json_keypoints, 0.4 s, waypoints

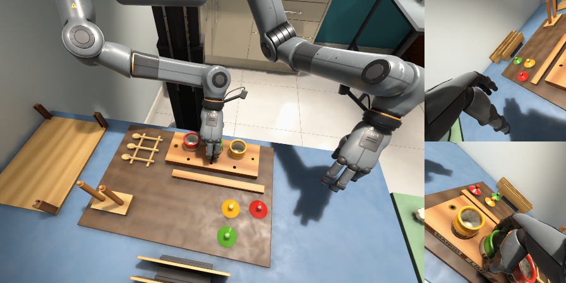R 423 175 58, 0 -4 -100, 100 -8 1, 55, tips 16 10 124, 27 81 124, 6 81 125, -14 43 56. L 551 478 176, 0 0 -100, -88 47 0, 74, tips 17 -2 126, 28 -91 125, 6 -92 125, -13 -40 67. Base. Camera 785 184 631, -55 -2 -83, -4 100 0
{"right": {"points": [422.5, 179.9, 177.9, 385.8, 178.4, 57.7, 460.4, 172.3, 58.3], "thumb": [15.8, 9.7, 123.5], "index": [26.7, 81.0, 124.4], "middle": [5.6, 81.1, 124.7], "ring": [-13.6, 43.0, 56.2]}, "left": {"points": [551.0, 477.4, 296.4, 509.4, 499.8, 176.5, 592.5, 456.1, 176.2], "thumb": [17.0, -1.5, 125.7], "index": [27.6, -91.2, 124.8], "middle": [5.6, -92.4, 124.6], "ring": [-13.1, -39.8, 67.0]}, "base": [0.0, 0.0, 0.000]}

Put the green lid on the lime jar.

{"right": {"points": [432.4, 156.1, 238.7, 386.9, 157.5, 118.4, 478.7, 146.9, 119.1], "thumb": [16.3, 2.1, 123.5], "index": [27.7, 90.1, 124.4], "middle": [5.6, 90.7, 124.7], "ring": [-13.6, 40.3, 63.0]}, "left": {"points": [591.9, 407.6, 275.8, 562.6, 422.3, 155.6, 622.6, 393.3, 155.9], "thumb": [17.1, -12.8, 123.6], "index": [25.9, -72.9, 124.8], "middle": [5.6, -73.7, 124.6], "ring": [-13.0, -39.8, 66.8]}}
